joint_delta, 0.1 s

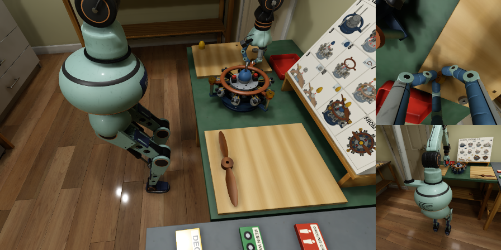R joints -1 40 92 6 40 -96, 522 27 840, -2 7 -100, -3 100 7, 17, tips 0 -11 142, 18 6 145, -18 5 145. Torso joints 268. Base. Camera 204 -758 1342, 2 67 -74, 100 -8 -4

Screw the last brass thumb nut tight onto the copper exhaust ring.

R494495504482498520484t500500500i487498495m513498495 B500500500
